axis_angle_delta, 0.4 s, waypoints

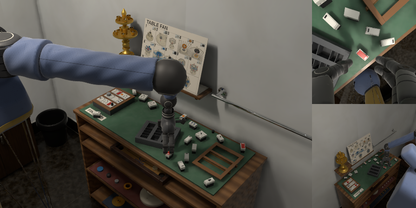R 632 -507 98, -1 -1 -100, -73 -68 2, 63, tips 0 -43 177, 15 42 178, -15 42 178. Base. Camera -388 -1335 1238, 62 55 -56, 66 -75 -1

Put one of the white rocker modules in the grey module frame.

position: -1.9 -9.5 -1.1; rotation: -0.02 0.02 1.00 16.1; gripper: 6.3; thumb: 0.0 0.0 0.0; index: 0.0 0.0 0.0; middle: 0.0 0.0 0.0
base: 0.0 0.0 0.0
